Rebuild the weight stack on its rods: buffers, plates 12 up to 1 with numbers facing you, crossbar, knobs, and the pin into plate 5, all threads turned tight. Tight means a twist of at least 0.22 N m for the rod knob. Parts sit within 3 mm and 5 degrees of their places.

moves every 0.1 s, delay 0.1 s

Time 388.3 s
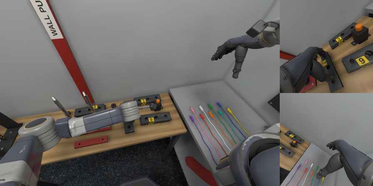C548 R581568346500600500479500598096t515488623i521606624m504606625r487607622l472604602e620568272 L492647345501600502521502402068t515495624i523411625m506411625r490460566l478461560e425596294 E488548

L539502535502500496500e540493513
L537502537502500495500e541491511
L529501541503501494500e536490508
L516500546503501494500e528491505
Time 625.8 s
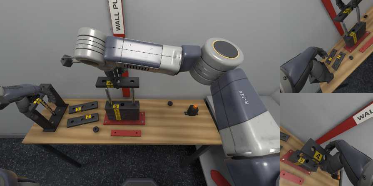C548 R476586345516599502501498600048t514515624i525579625m507579625r490543556l478542551e546544314 L408594315500600500474500403063t515492625i524414626m506414626r490460566l478461560e376564219 E500548

Re500500500
hold
hold
R502502499t504539488
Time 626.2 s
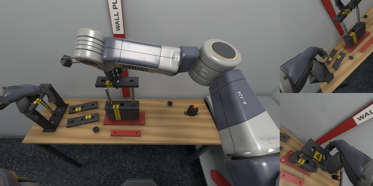C548 R475586345515599502501497600048t514515624i525579625m507579625r490543556l478542551e546545314 L408594315500600500474500403063t515492625i524414626m506414626r490460566l478461560e376564219 E500548

R503508499500501499500
R503513499
R502515499e499506501
R501517499e499507501
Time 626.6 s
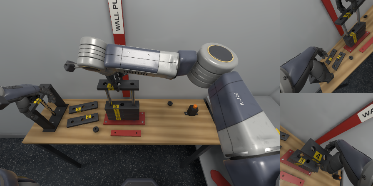C548 R476593345516599502501498600048t514515625i525579625m507579625r490543556l478542551e546548315 L408594315500600500474500403063t515492625i524414626m506414626r490460566l478461560e376564219 E500548

R501518498e499508501
R501523498500500500500e499514502
R501531499e498517502
R501538499e500520502
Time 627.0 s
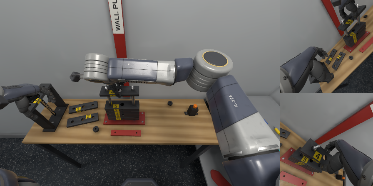C548 R476603345517599502502498600048t515515625i525578625m507579625r490543556l478542551e546552316 L408594315500600500474500403063t515492625i524414626m506414626r490460566l478461560e376564220 E500548

R501540499e497520501
R501535499e498517501
R501526499e499515500
R501515499e499508500
